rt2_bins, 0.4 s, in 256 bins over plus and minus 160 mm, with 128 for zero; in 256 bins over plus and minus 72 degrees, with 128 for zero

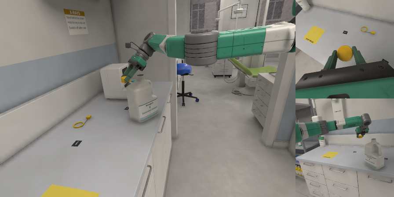R 687 -74 1192, 57 44 -69, 61 -79 1, 47. Base. Camera 374 656 1399, 25 -89 -38, -97 -24 -8

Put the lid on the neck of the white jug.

0 113 60 144 128 128 136 177 128 128 128
